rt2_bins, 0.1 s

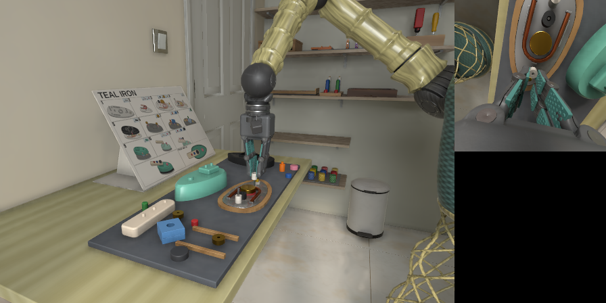R 666 -145 67, 0 0 -100, 85 -52 0, 14. Camera 830 581 306, -11 -96 -25, -99 12 0

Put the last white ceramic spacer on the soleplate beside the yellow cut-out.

0 128 128 126 128 128 128 232
